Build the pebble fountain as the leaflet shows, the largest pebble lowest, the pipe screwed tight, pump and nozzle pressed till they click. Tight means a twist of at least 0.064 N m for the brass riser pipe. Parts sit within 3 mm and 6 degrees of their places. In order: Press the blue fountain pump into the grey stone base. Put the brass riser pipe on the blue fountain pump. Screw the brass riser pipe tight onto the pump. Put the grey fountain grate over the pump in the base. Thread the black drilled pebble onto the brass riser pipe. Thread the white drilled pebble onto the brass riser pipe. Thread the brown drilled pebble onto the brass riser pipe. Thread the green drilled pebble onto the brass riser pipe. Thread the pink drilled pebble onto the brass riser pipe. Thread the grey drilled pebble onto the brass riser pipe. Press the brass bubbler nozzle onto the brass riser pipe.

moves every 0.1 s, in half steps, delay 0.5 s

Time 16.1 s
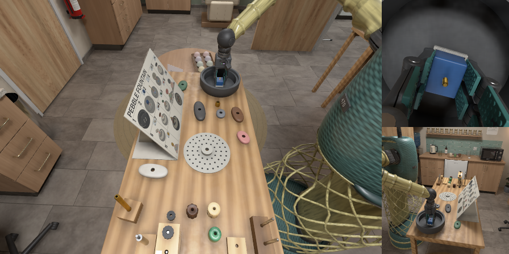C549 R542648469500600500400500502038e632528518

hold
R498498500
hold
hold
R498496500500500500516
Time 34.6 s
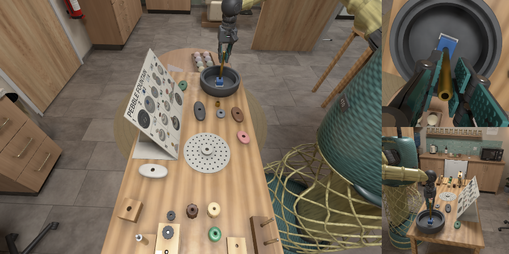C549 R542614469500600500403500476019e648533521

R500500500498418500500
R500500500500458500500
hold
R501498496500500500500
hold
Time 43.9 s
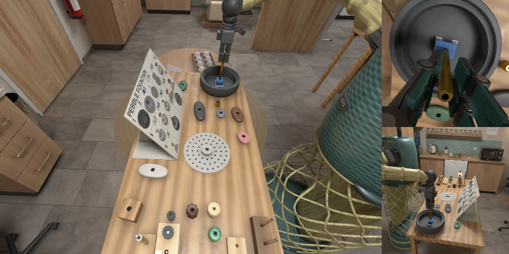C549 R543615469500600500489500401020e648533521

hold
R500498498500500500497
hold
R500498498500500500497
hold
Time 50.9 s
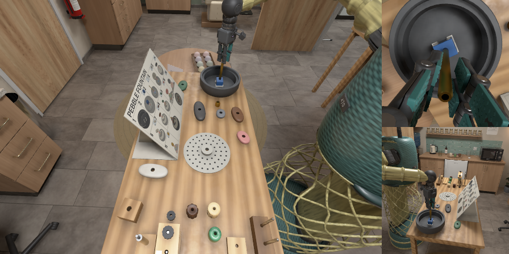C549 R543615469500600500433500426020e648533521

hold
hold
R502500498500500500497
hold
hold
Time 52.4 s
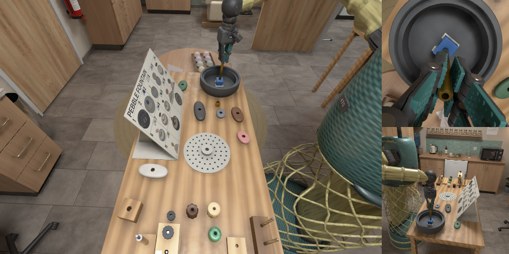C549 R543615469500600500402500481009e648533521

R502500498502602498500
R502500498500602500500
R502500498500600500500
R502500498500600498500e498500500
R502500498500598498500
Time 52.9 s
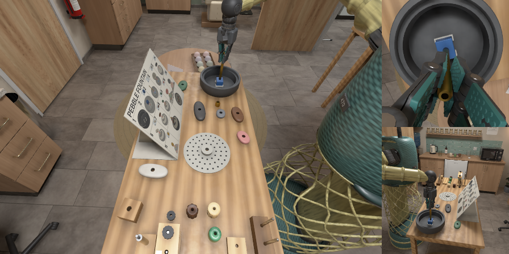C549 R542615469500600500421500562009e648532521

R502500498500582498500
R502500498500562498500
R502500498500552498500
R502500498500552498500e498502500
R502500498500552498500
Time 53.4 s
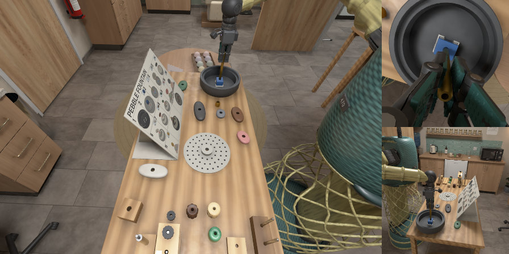C549 R542615469500600500503500600009e648531521

R502500498500550498500
R502500498500550498500
R502500498500550498500
R502500498500550498500
R502500498500550498500e502506502
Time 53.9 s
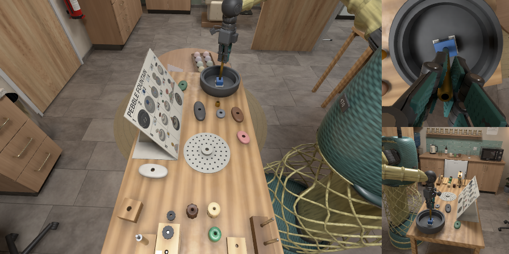C549 R542615469500600500557501582009e648531521

R502498498500552500500
R502498498500552500500
R502498498500550498500
R502498498500548498500
R502498498500538498500
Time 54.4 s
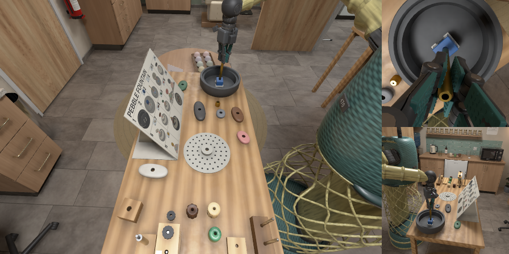C549 R542615469500600500590500543009e648531521

R500498498500500500500
hold
hold
hold
hold
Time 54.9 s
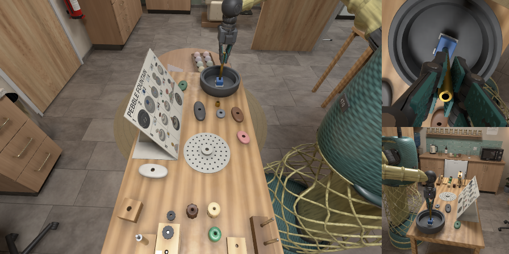C549 R542615469500600500600500501009e648530521

R502498498500500500531
hold
R500496500
hold
hold
hold
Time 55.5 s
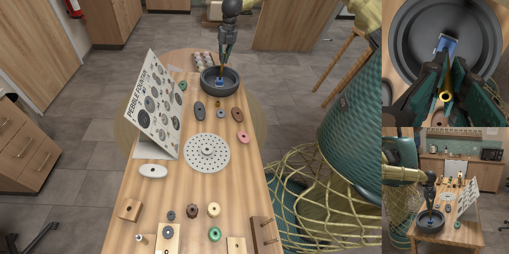C549 R542615469499600500600501507009e648530521

R499472487502498498508
R495450468506494499529
R487462429514486501500
R479494393520478502512e402456472
R474518377524474503500e375458462
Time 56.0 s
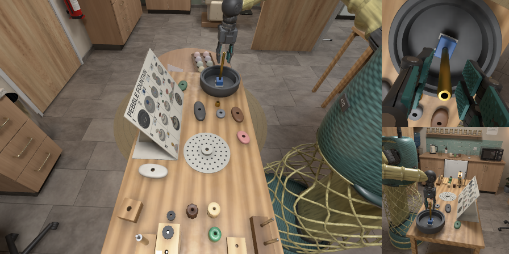C549 R543615469499600500600501507040e648530521

R475530375523474505500e362460449
R476532378523474507500e358462437
R476532378523474509500e357470427
R476530378521474509500e359478417
R477532382520476511500e362486410
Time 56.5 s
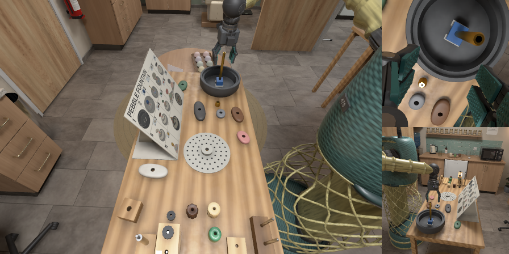C549 R538610449497599514598500522073e629520515

R479532385520476511500
R477532384520474513500
R475530384518474512500
R477532382517474514500
R475532382517474516500e396518368
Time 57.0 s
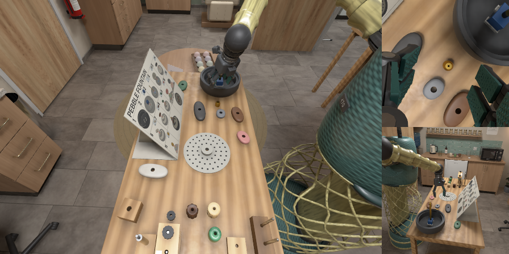C549 R532618419486594531591499542073e597513499

R476532380517474516500e404526360
R476530380517474516500
R477532382516474518500
R481526403513480515500
R487518429508486512500
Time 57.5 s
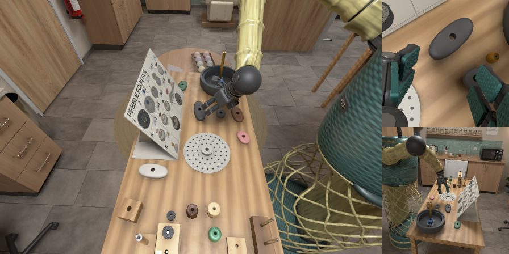C549 R525628384464583542577500564073e557514459

R492508463503490507500
R496502489
R498500500
R500500500500500500500
R500502500500500500494
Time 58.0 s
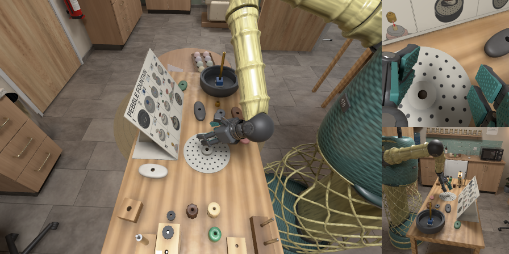C549 R519635356446571544563500578073e540520425

R500522500
R498552502500500500496
R498564500
R498558498500500500491
R500540498
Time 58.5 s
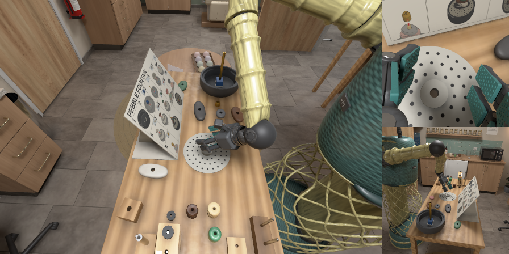C549 R519636355444571543561500579070e539521423

R502520500500500500460
R500506500500500500460
R500502500500500500490
R500502500500500500490
R500502500500500500490
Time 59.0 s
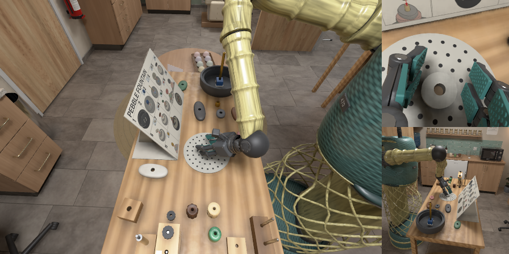C549 R518649355444571543561500579057e536531420

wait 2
R500468500
R501432504
R506402528500504500500e528420539
R512394556500508500500
R516408585500512500500
R521430609500516500500
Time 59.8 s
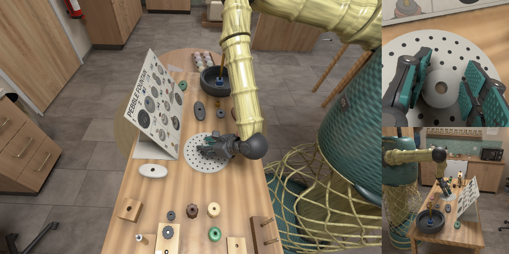C549 R519650355444571544561500579046e537530421

R522442620502518500500
R524444622502520500500
R526444621502518500500
R524444620502518500500
R524444622500518500500
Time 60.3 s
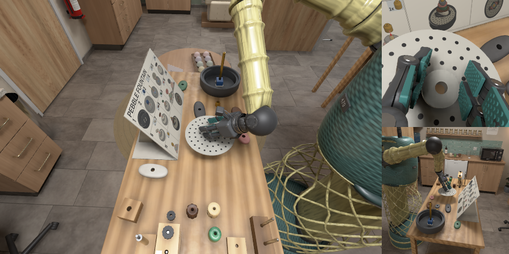C549 R521626369447571546566500575046e548510440

R524444620500518498500
R526442621502518498500
R526444621502518500500
R526452623502520500500
R523460624502520500500
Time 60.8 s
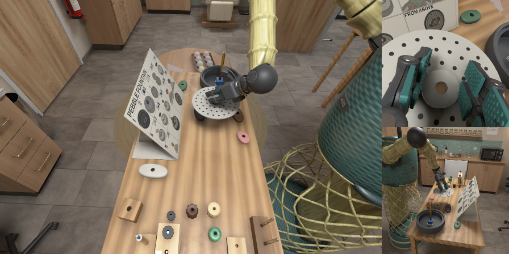C549 R527612398454571554576500565046e565500463

R523472618500518500500
R523484610500516500500
R522494605502514500500
R520500601502514500500e587532550
R518504584502512500500
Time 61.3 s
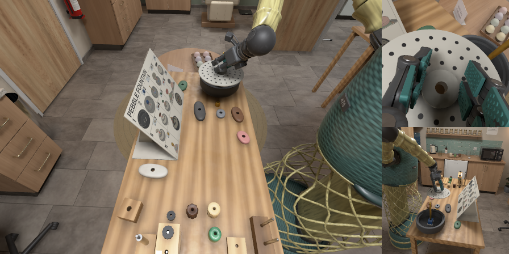C549 R535597435464571561586500550046e603492492

R513506562502508500500
R505502532
hold
R500498498500502498500
hold
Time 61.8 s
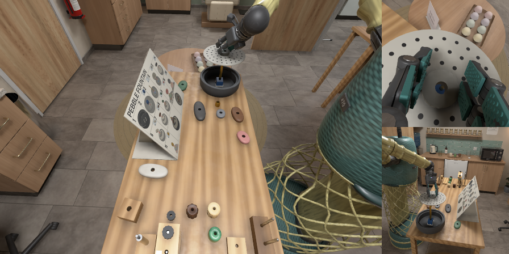C549 R540595461472571565592500539046e625498505

R500498500500500500500
R500498500
R498502502
R498508502
R498516502
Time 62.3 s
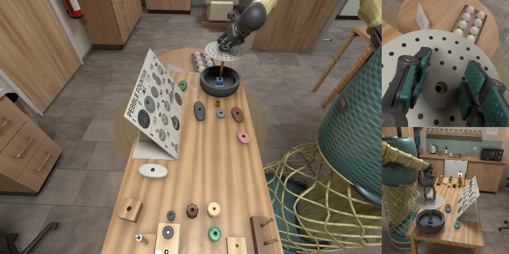C549 R542596470475571566593500536046e631501508

R500524500
R500546498
R500568498
R498578498
R500580498
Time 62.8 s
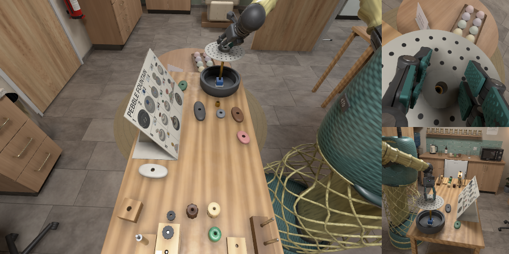C549 R542597470475571566593500536046e630501508

R502578498
R500576498
R500578498
R502576498
R502552498
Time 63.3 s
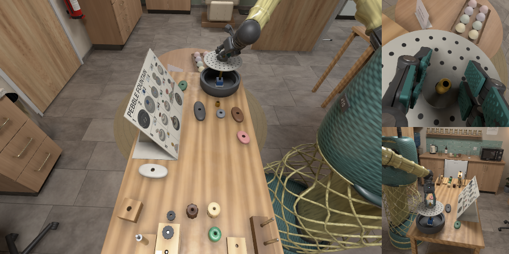C549 R541613470475571566593500536046e621509508

R500524498
R500506498
hold
hold
hold
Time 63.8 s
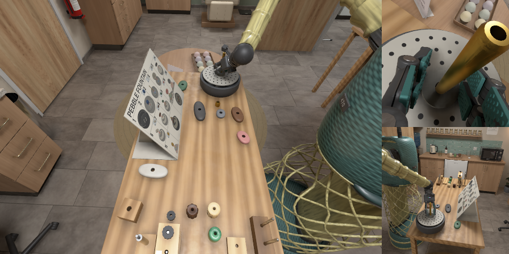C549 R542635471475571566593500535046e610519508

R500498498500500500519
hold
hold
R500498500
hold
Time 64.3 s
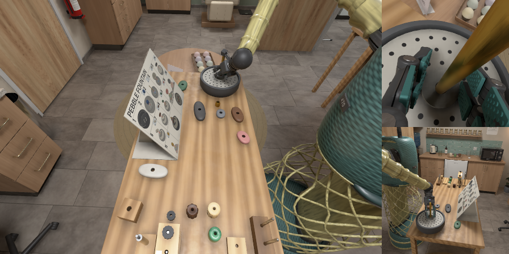C549 R542636470475571566593500536046e610519508

hold
hold
R505474485500502500504
R508454465498504500516
R504468427492510498500
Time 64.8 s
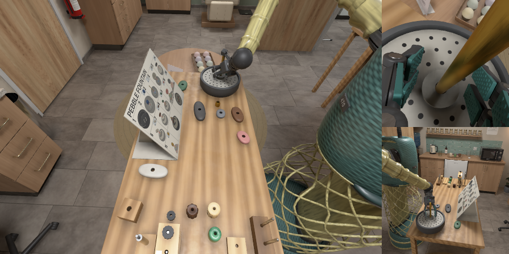C549 R542636470475571566593500536065e610519508

R491494395491514496500
R460512385489516495500
R435518387489516495500
R424518391489516495500
R419518394488516497500
R416520397486514499500
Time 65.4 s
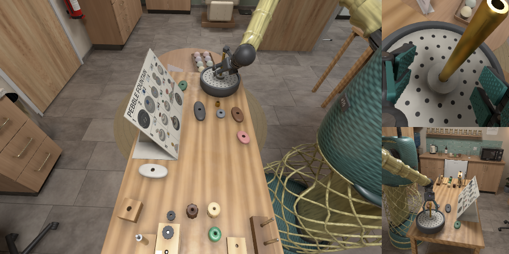C549 R543630462477573565595501532081e608516506

R423518405488512499500
R441514425490510500500
R458510448492508500500
R477504474
R494502492
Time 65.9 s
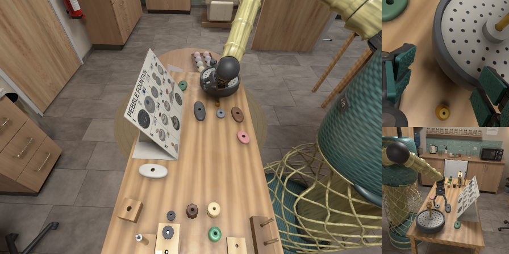C549 R525634430491580559599500516081e573522483

hold
hold
R500532500500498500496e494526501
R500562500500498500495
R500570500500498500500
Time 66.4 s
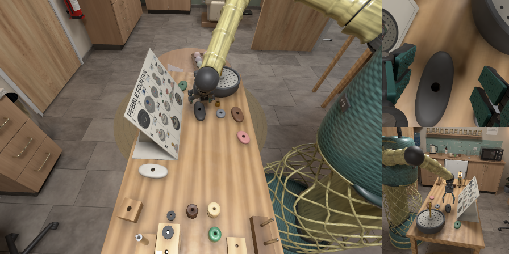C549 R512637416495584554600500509081e564525474

R500554500500498500492
R500532498
R500514498500500502460
R500506498500500500460
R502502500500500500460
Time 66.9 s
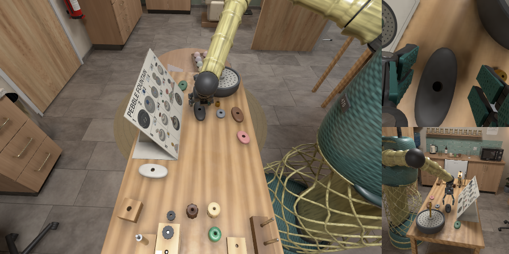C549 R512646416495584554600500510076e561532473

R502502500500500500490
R502502500500500500490
R502502500500500500490
hold
hold
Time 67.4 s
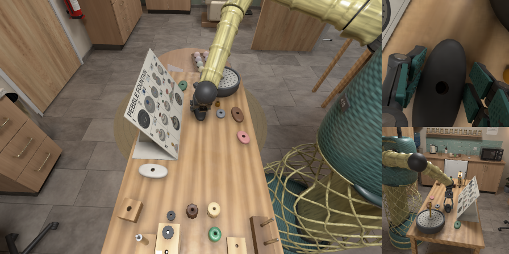C549 R512652416494584554599500510058e560535472

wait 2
R502472500
R502440502
R507404514500498500500
R516390528500496500500
R527394551500494500500e575434560
R539408572500492500500
R542418585500492500500
R544420586500492498500
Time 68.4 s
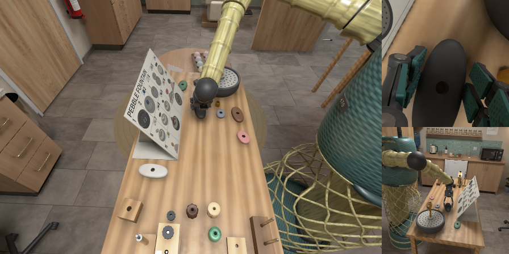C549 R513644416494584554599500511058e564527475

R544418586502490498500
R544420586502490500500
R548426589500490498500e629486564
R549434591500490498500
R547452591502490500500
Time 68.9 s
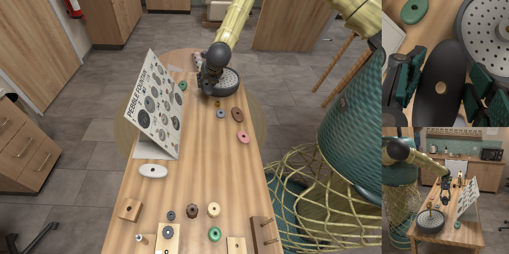C549 R522618434490584553598501518058e589512493

R545470584502492500500
R536488568500494500500
R524498548500496500500
R513502525
hold
